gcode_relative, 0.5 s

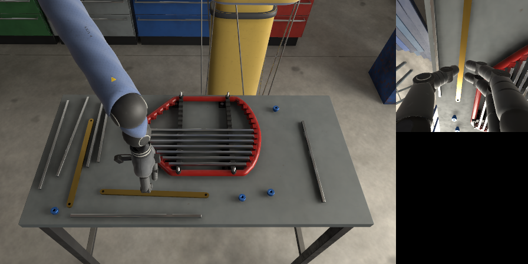R 795 -388 950, 3 1 -100, -100 -1 -3, 12, tips 0 -18 177, 15 17 178, -15 16 178. Base. Camera 1266 -232 1881, -59 1 -81, -1 100 1

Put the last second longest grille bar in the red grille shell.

G91 G1 X78.5 Y-42.9 Z-30.2 A-0.1 B1.7 C-0.2 S11.8
